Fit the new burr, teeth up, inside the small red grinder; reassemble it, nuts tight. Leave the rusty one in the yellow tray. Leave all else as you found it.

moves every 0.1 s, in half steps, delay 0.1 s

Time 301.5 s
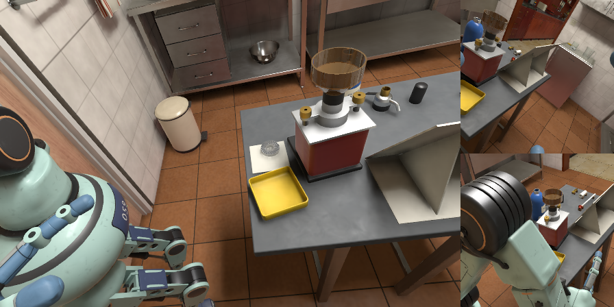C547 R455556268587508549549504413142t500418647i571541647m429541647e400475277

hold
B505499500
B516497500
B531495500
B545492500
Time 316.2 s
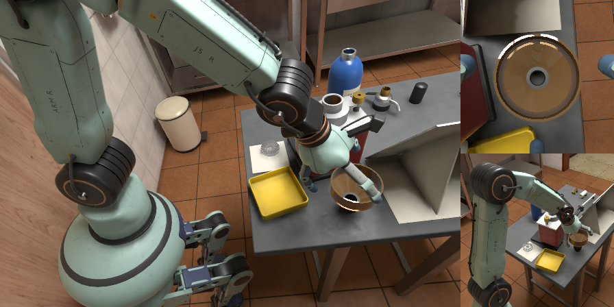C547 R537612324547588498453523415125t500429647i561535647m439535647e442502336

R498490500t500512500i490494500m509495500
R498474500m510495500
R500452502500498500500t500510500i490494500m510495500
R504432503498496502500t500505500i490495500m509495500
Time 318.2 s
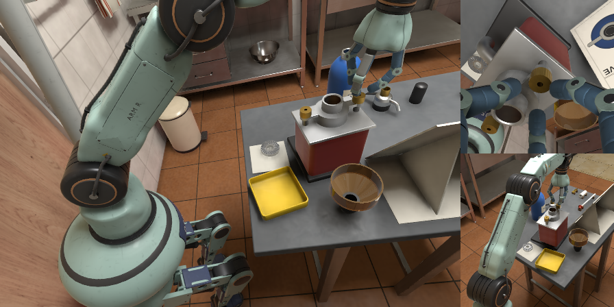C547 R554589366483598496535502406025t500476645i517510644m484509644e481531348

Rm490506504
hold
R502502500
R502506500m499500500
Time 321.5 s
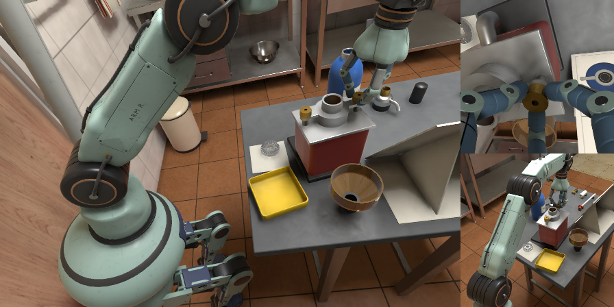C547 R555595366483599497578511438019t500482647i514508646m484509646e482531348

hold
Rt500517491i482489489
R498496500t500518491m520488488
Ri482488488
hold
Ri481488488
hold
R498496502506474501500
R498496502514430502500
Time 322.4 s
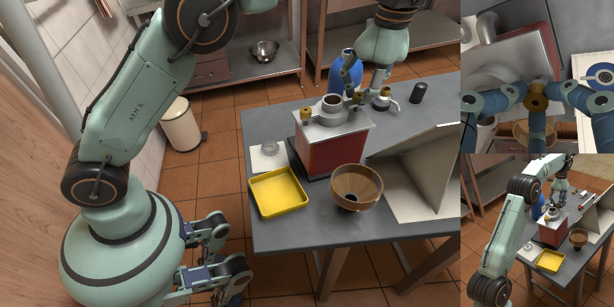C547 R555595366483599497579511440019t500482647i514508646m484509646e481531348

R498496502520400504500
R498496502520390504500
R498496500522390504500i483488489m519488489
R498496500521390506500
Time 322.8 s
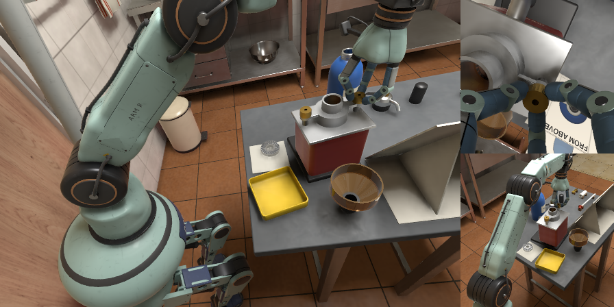C547 R555595367484599497596517521019t500482647i514508646m484509646e481531348

R498496500521388506500
R498496502522390504500
R496496499522388504500m517488491
R496496499519390506500
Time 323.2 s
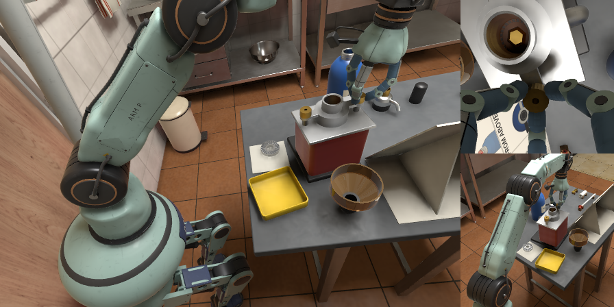C547 R555595367484599497546510588019t500482647i515508646m485509645e481530348

R498498500519392506500
R498498498521392506500
R498498498521388506500
R498498498520390504500
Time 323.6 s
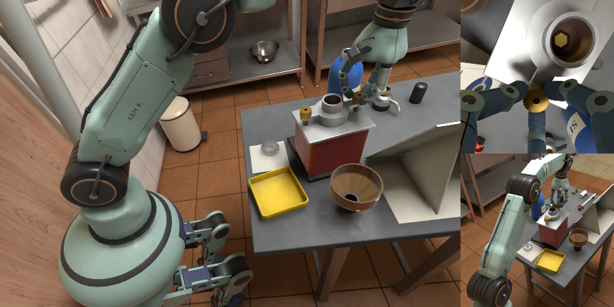C547 R554595366483599497466497594019t500482647i515508646m484509646e481531348

R498498500520390504500
R498498500521388506500
R500500500521388506500
R500500500520390504500i483488488m519487488
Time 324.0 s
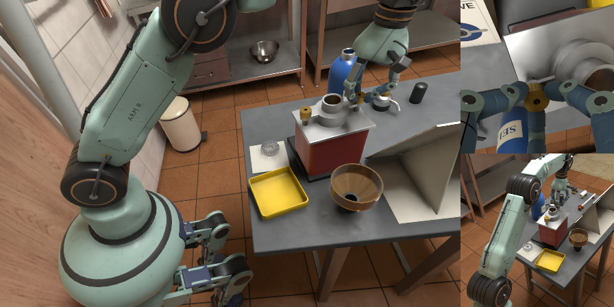C547 R555595366483599497408485537019t500483646i514509646m483509647e481531348

R500500500516414503500
R498500502508458503500
hold
hold
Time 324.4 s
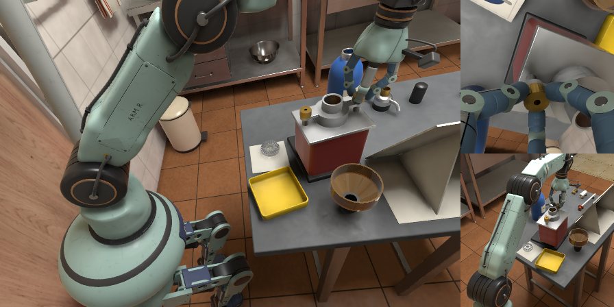C547 R555595366483599497401483497019t500483646i514509646m483509647e481531348

Rt500512494i487490492m515490491
R498498502500502502500t500504499i495496498m505496498
R498498502500506502500t500499500i501501500m499501500
R498500500498516500500t500497500i503502500m497502500
R500498500490552498500t500496499i504503499m496503499
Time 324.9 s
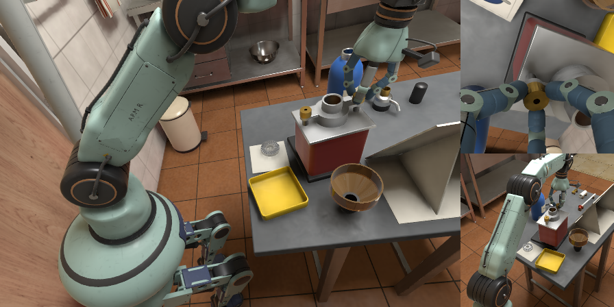C547 R555594366483599497401483502024t500480647i516509647m482510647e481530348

R500496502482592499500t500495499i506503499m496502499
R500498502480608498500t500496500i504502500m498501500
R500498500480608496500t500498500
R500498498478610496500t500500501
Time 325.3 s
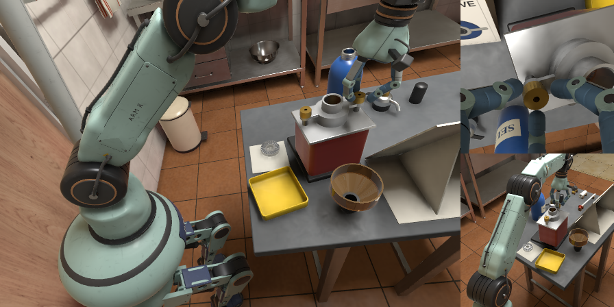C547 R555594366483599497430490571033t500475646i520512646m479512647e481531348

R500500500478610496500
R500500502480610496500
R500500500480610496500
R500500498480610498500
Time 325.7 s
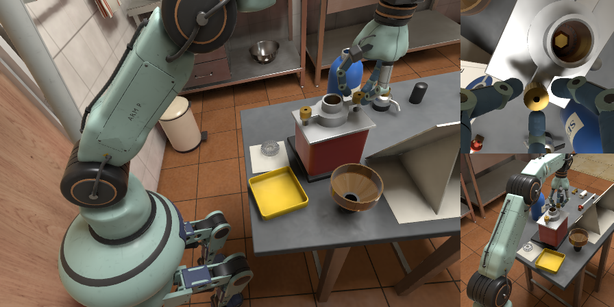C547 R554594366483599497506504600033t500476647i521512646m479512647e481531348

R500500500480610498500
R500500500478610496500
R500500500478610496500
R500500500480610496500
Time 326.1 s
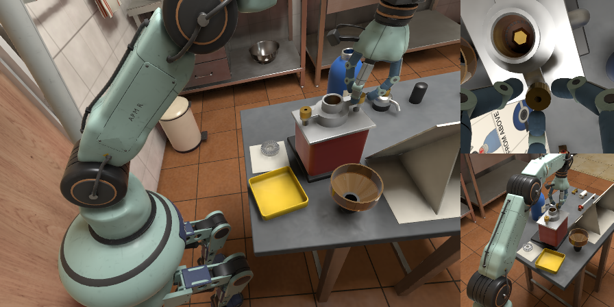C547 R555594366483598497571515569032t500476647i521512646m479512647e481531348

R500500500480610496500
R500500500478610496500
R500500502478610496500
R500500502480608496500
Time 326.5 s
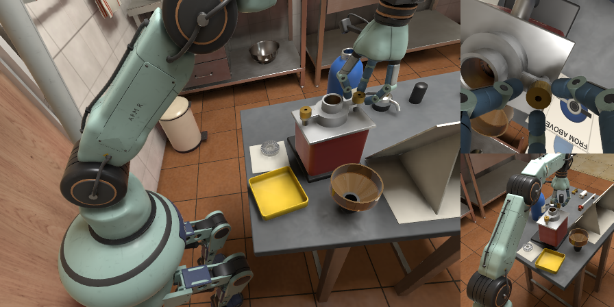C547 R555594366483598497597516482032t500476647i521512646m479512647e481531348

R500500500480610496500
R500500498480610496500
R500500500478612496500
R500502500478610496500
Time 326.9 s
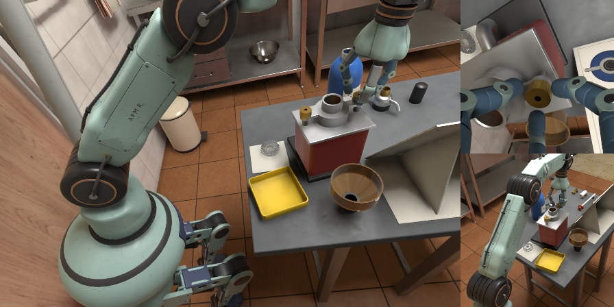C547 R555594366483598497560508420032t500476647i521512646m479512647e481531348

R500504500480610496500
R500504500480610496500
R500502500480602496500
R500502500488564498500
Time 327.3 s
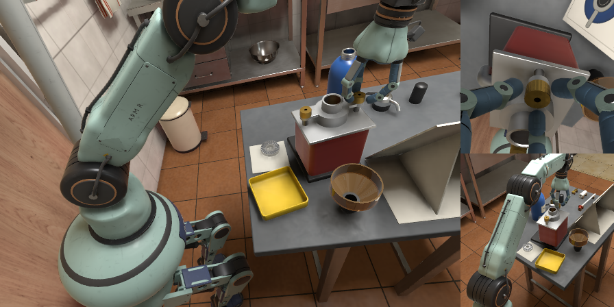C547 R555594366483598497472492404032t500476647i521512646m479512647e481531348

R500500500496522499500
hold
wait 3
R500502500
hold
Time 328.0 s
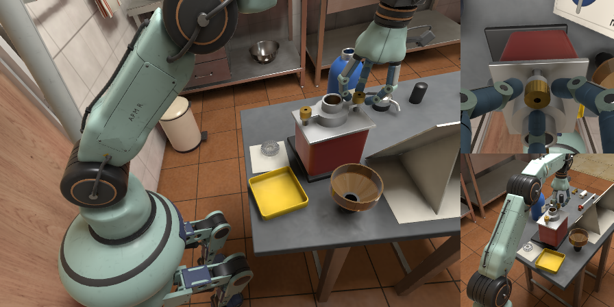C547 R555594366483598497463491408032t500476647i521512646m479512647e481531348

R500502500
hold
hold
Rt500505500i496498500m505497500
R500500500500498500500
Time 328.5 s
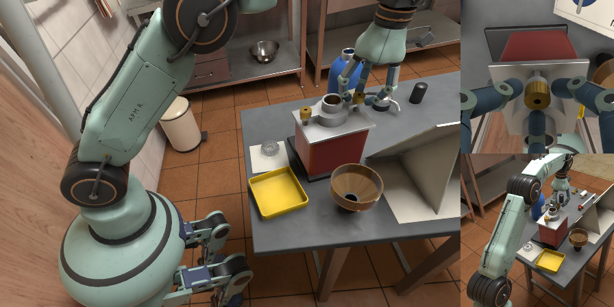C547 R555595366483598497463491408031t500477647i520512646m479512647e481531348

R500500500502494500500t500505500i496498500m505497500
R500500500504482501500t500505500i496497500m505497500
R500500500510448502500t500500499i500499500m505497500
R500500500516412503500t500506497i494496497m508496496
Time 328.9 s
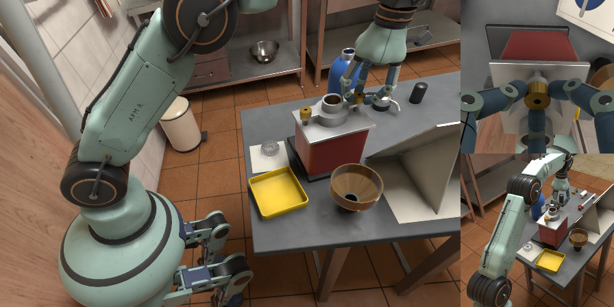C547 R555595366483598497475493404023t500481647i517510647m483509648e481531348

R500500500520394504500t500512494i486491492m515492491
R502500500522390504500t500518492i480487488m521490486
R502500498522390504500
R502498500522390502500t500516492i483487489
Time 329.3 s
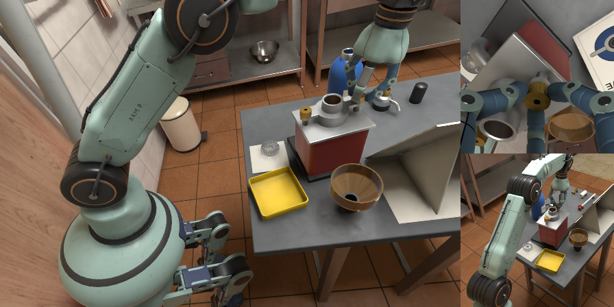C547 R555595366483598497550506414020t500482646i515511646m484507646e482531348

R502498500522388502500m520492489
R502498500520388504500i485486490m521493489
R502498500520390504500
R502498502522390504500
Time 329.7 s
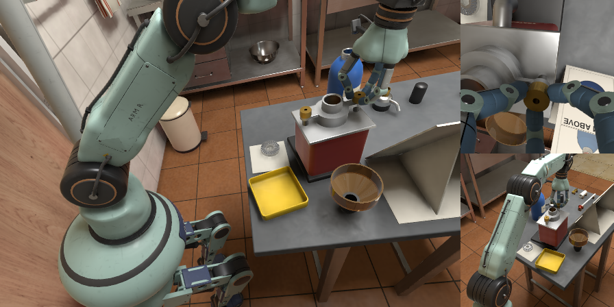C547 R555595366483599496598516492019t500481647i514511645m485506645e481531348

R502498502522392504500
R502498502521388506500i485485489m520495490
R500498502521390506500
R500498502522390504500
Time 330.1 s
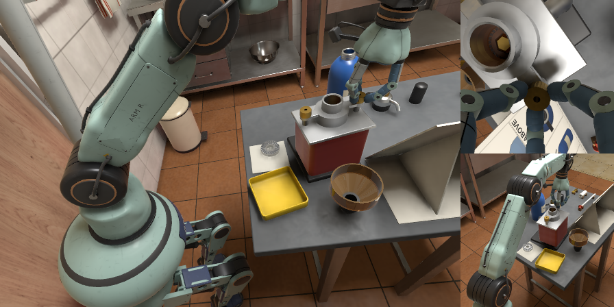C547 R555595366483599497572515568019t500481647i516510646m486506644e482532348

R497498504522388504500t500517491i483485488m518496492
R497498504520390504500
R498498502519390506500
R498498502521390506500
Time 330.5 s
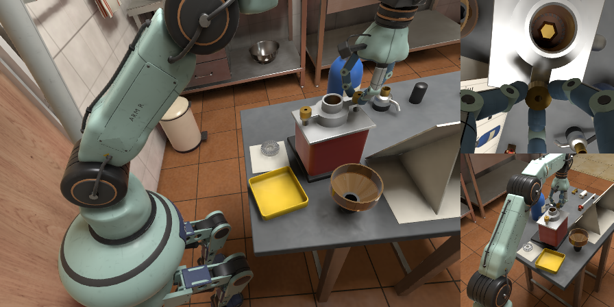C547 R555595366484599496506505600019t500482646i517510647m487507644e482531348

R496498501521392506500i481484486m516494492
R496498501522390504500
R496498501520390504500
R496498499519390506500
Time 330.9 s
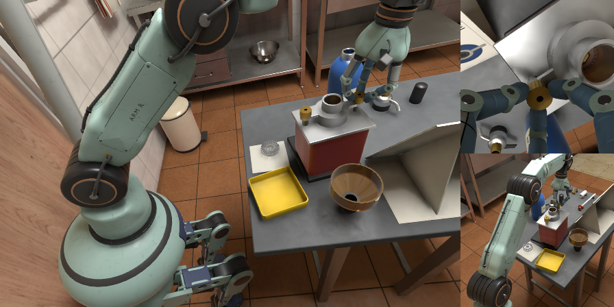C547 R555595367484599497424490564019t500483645i518510647m487509645e481531348

R496498499519390506500t500514494m516492492
R496498497519398506500
R496498497511436504500
R498500498504478503500i479483485
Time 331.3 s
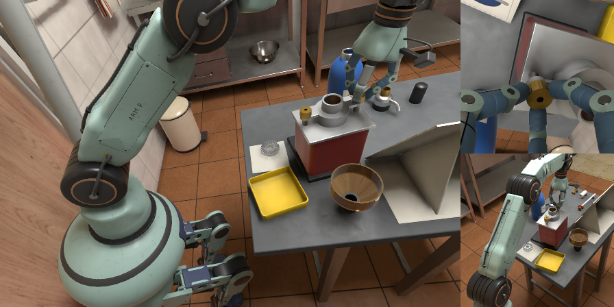C547 R555594367484599497401484502020t500483645i517510647m486509646e481531348

hold
hold
Rt500510496i484487490m514494493
R498500498500504502500t500504499i494495497m505498498
R498500498498506502500t500499500i501500500m499500500
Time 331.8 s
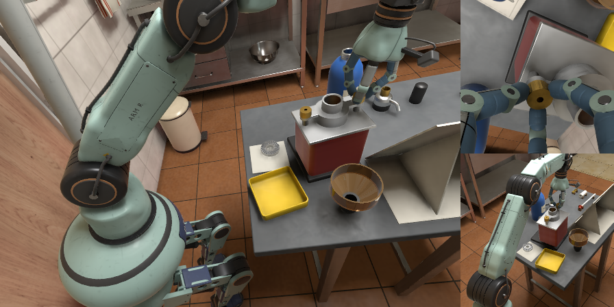C547 R555594367484599497401484498020t500483646i518511647m486509646e481531348

R498500498496516501500t500497500i503501500m497502500
R498498498490552500500t500496500i504502500m497502500
R498498498484590497500
R500496498480608496500m498501500
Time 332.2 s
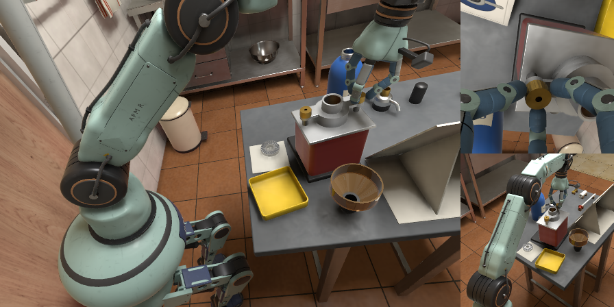C547 R555594367483599497407485535028t500479646i521512647m483511647e481531348

R500496500478612496500t500499500i500500499m497501499
R500500500478612498500t500498500m497501499
R500500500480612496500m497501500
R500500500480610496500t500498501
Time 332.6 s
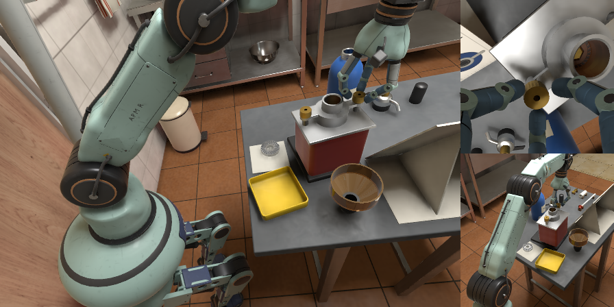C547 R555594367483598497456495589031t500477646i521512647m480511646e481531348

R500500500480608496500
R500502500480608496500
R500500500480610496500
R500500500478612498500
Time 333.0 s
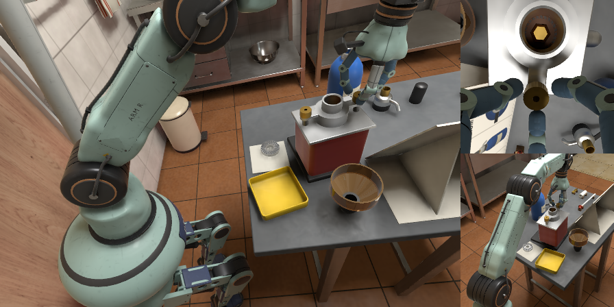C547 R555594367484599497546510588032t500476647i521512646m479512646e481531348

R500500500480610498500
R500500500480610496500
R500500498480608496500
R500500500478610496500
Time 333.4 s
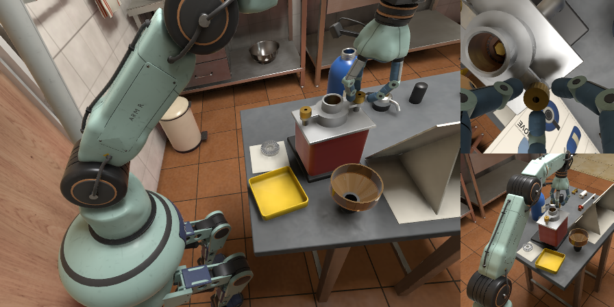C547 R555594367483599497593517534032t500476647i521512646m479512646e482531348

R500500500478610496500
R500500500480608496500
R500500498480610496500
R500500500480608496500
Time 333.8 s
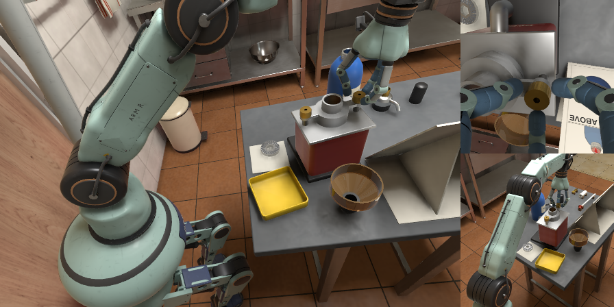C547 R555594367483598497587513452032t500476647i521512646m479512646e482531348

R500500500478612496500
R500502500478612496500
R500504500480610496500
R500504500480608496500
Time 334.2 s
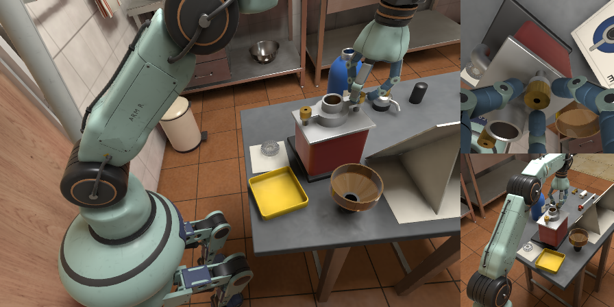C547 R555594366483598497511499401032t500476647i521512646m479512646e482531348

R500504500480602496500
R500504500488562498500
R500500500496524499500
hold
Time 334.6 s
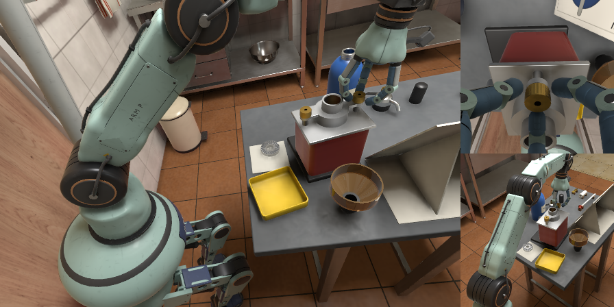C547 R555595366483598497463491408032t500476647i521512646m479512646e482531348

R500500500
Rt500505500i496498500m504498500
R500500500500498500500
R500500500500496500500t500506500i496498500m504498500
R500500500500494500500t500505500i496497500m504498500
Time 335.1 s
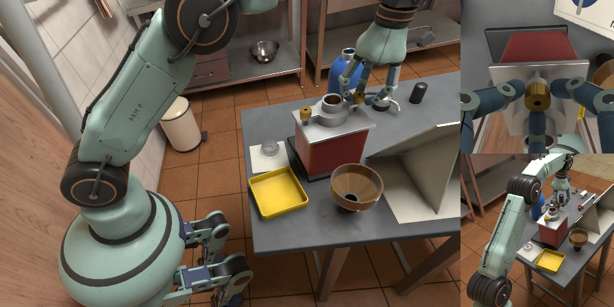C547 R555595366483598497463491407026t500480647i518511647m482511647e482531348

R500500500502484500500t500501500i496497500m499500500
R500500500510448502500t500502500i499500500m501499500
R500500500518410503500t500508497i493496496m509495496
R498500500520392504500t500513494i487492492m516491492
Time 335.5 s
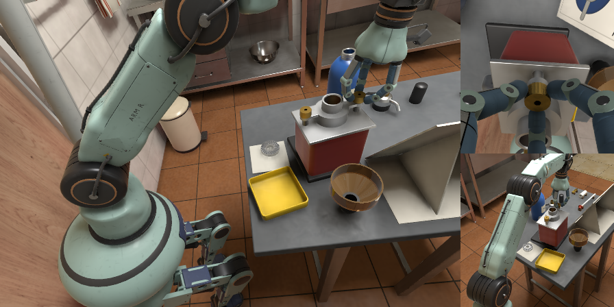C547 R555595366483598497491495401023t500481648i516510647m482510647e482531348

R498500500520390504500t500518490i481487488m522488487
R498500500522390504500i482488489m520489488
R498498500522390504500t500517491
R500498500520390504500
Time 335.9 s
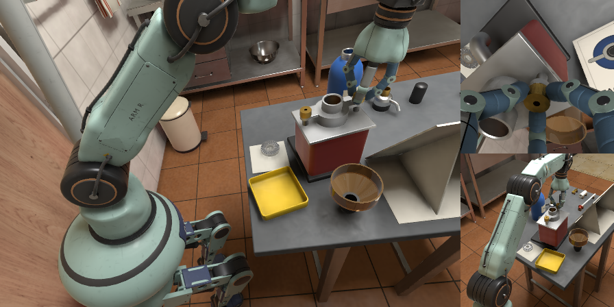C547 R555595366483599497568509427019t500483647i515509646m484509646e481531348

R500498500520390504500
R498498500521388506500
R498498500521390506500
R498498500521392506500m517489491
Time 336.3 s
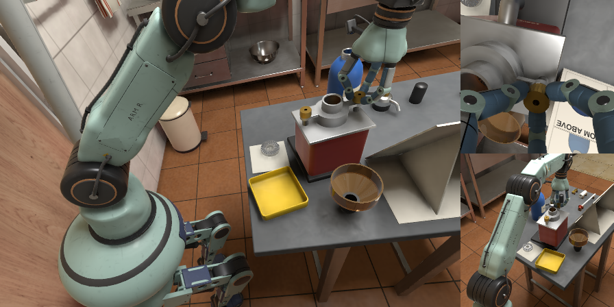C547 R555595366484599496598516492019t500482647i515509646m485509645e481531348

R498498500522390504500
R498498500522388504500
R498498498519390506500
R500498498519390506500
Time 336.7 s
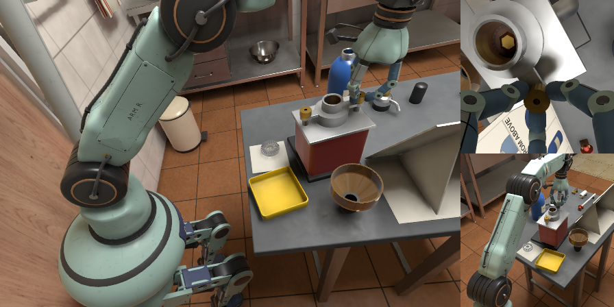C547 R555595366484599497564513576019t500482647i515509646m485509645e481530348

R500498500519390506500
R498498498519390506500
R500500498521390506500i481488488m515489492
R500500498521388506500
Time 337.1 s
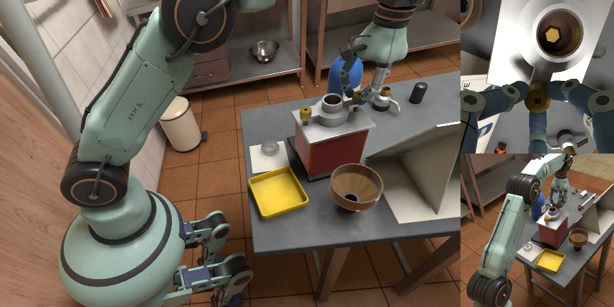C547 R555595366484599496485501599019t500483647i516509647m485510645e481531348

R500500500519390506500
R500500500519390506500
R500500500519388506500
R500500500521388506500
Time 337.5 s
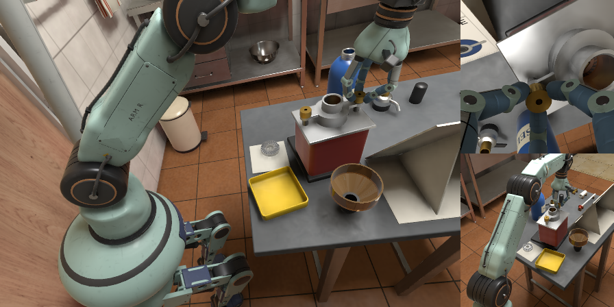C547 R555595366484599497424489564019t500484646i516510647m485510645e481531348

R500500500519398506500i481486487m517487490
R498500500512436502500
hold
hold
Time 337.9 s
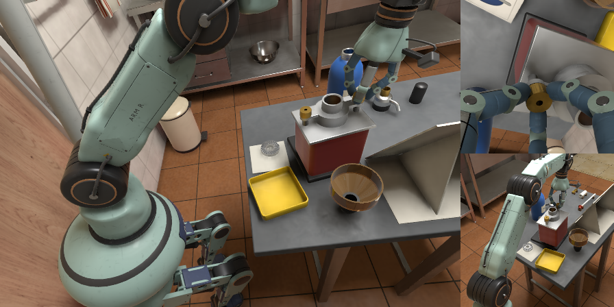C547 R555595366484599497401484497020t500484646i515510647m484510646e481531348

R500500500500500502500
hold
hold
Rt500511495i485489491m514490493
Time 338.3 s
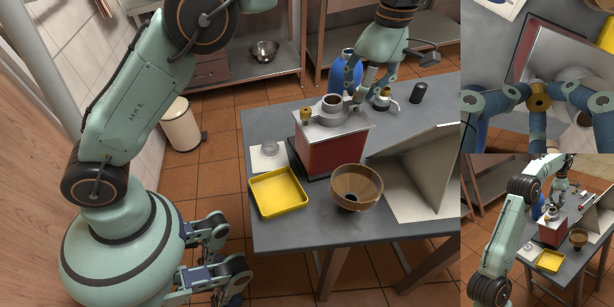C547 R555595366484599497401483497020t500484646i515510647m484510646e481531348

R498500500500502500500t500504498i495496497m505496498
R498500500498506500500t500499500i501501500m499500500
R500500500496514501500t500497500i503502500m497502500
R500498500490552500500t500496500i504503500m496502500
R500496500484590497500
